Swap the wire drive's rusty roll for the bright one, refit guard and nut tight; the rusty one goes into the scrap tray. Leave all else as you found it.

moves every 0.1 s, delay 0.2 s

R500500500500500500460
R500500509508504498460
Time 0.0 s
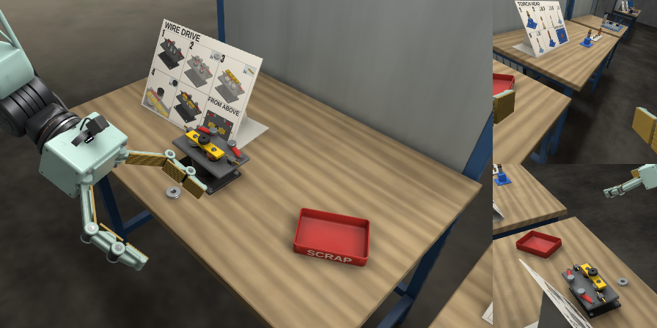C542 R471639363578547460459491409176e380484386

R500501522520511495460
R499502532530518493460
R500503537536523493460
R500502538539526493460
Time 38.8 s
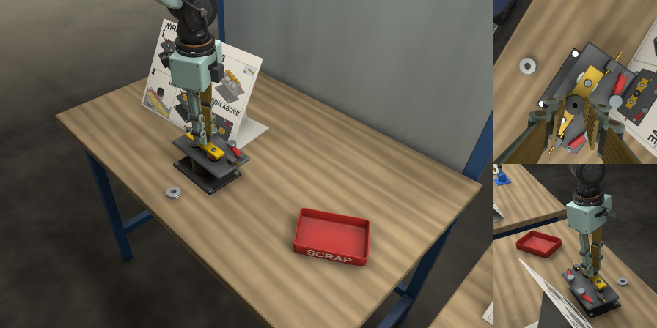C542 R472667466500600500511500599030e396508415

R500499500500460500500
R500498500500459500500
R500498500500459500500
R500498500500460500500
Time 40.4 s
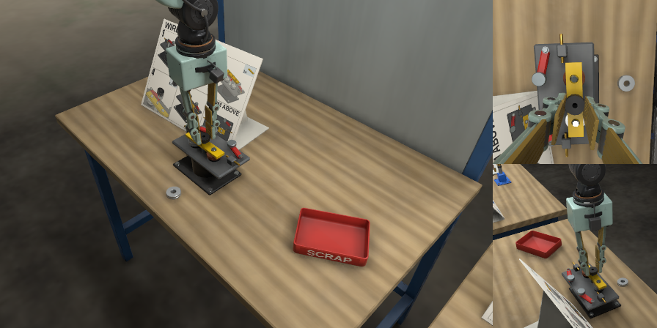C542 R472667466500600500426500432030e396507415

R501497500500460500500
R500498500500460500500
R499500499500460500500
R500500499500460500500
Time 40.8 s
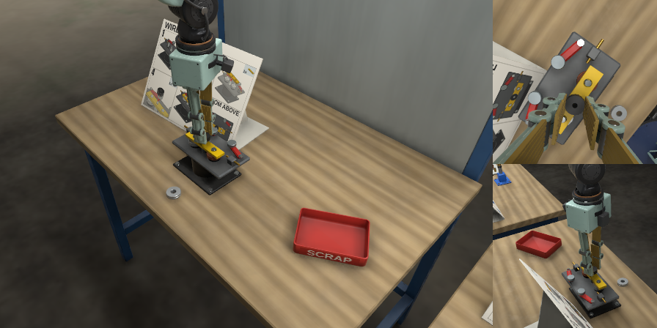C542 R472666466500600500488500401030e396507415

R500500500500462500500
R500500500500476500500
hold
R500500500
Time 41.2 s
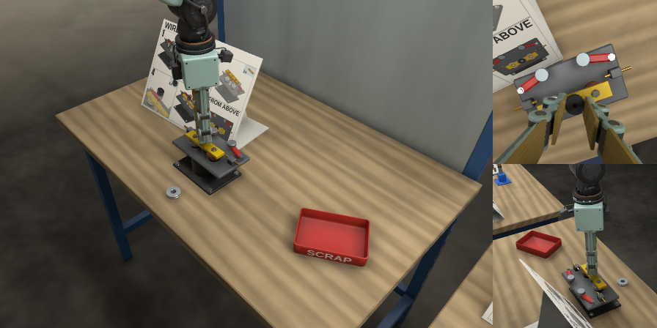C542 R472666466500600500537500407030e395507415

hold
R500499500
R500489500500501500500
R503479500500503500500
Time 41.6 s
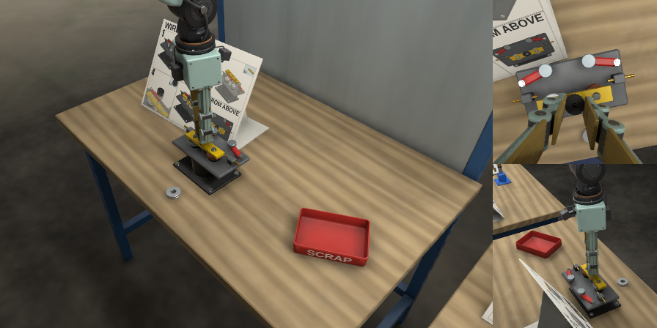C542 R472665466500600500539500408030e395507415

R516477500500508500500
R532485500500515500500
R547498499500522501500
R556508499500527500500
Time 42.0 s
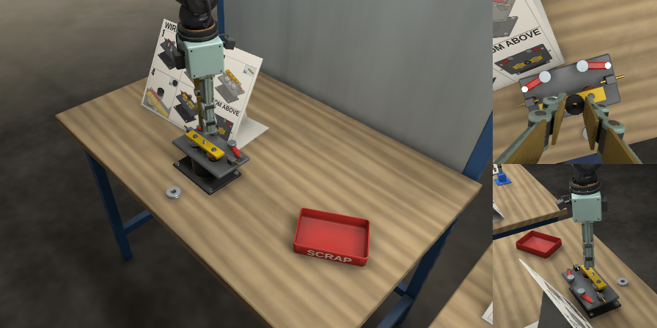C542 R482656466500600500523500403030e396507413

R559520499500531499500
R556528499500532498500
R550537499501532497500
R544543499501531497500
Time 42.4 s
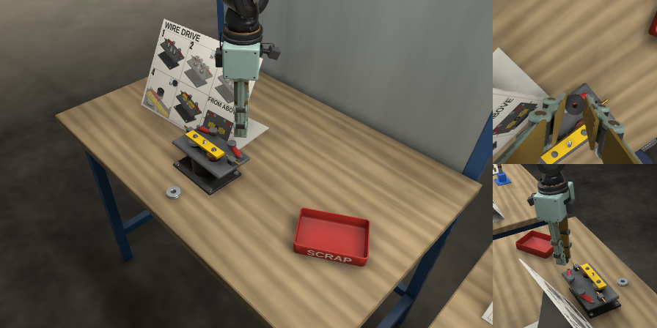C542 R503663465497600499483499402030e413526415

R534548499501528497500
R524549500500525497500
R513541500500518497500
R506531500500512497500
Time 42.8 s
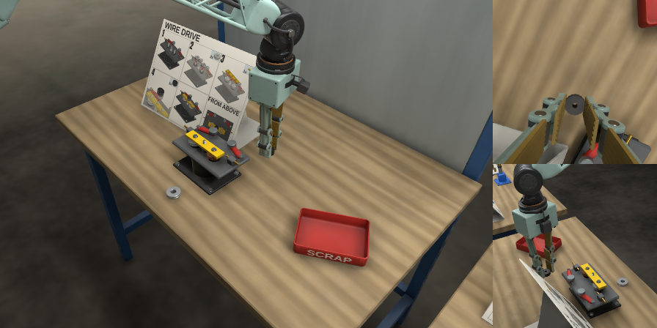C542 R519685465497600500440498420030e426546417

R501522499
R500516500501502498500
hold
R499502500
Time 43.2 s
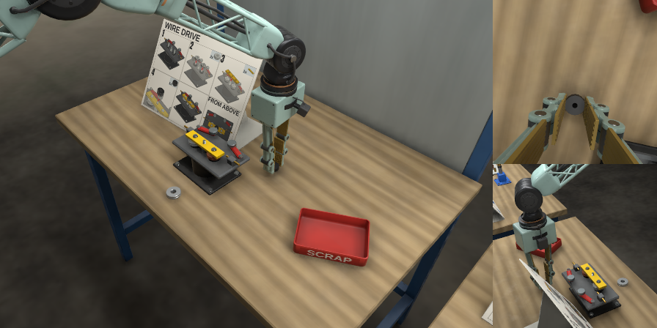C542 R520693465500600500434500425030e428551418

hold
hold
R500501500500500500514
hold
hold
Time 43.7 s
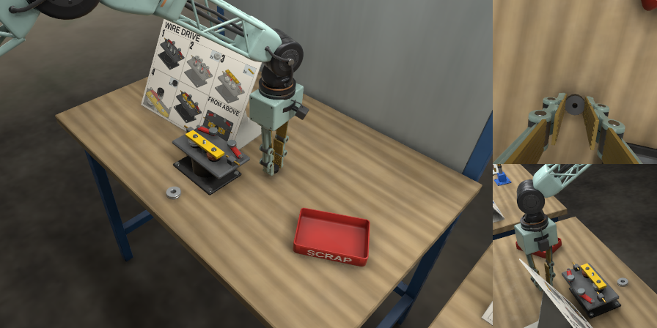C542 R520693465500600500434501425030e428551418

hold
hold
hold
hold
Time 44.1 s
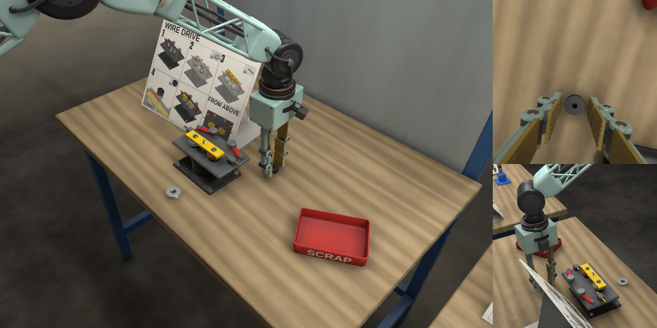C542 R520694465500600500434501425044e428551418

hold
R500486500
R499471498
R494458491
R489457484
R481458478
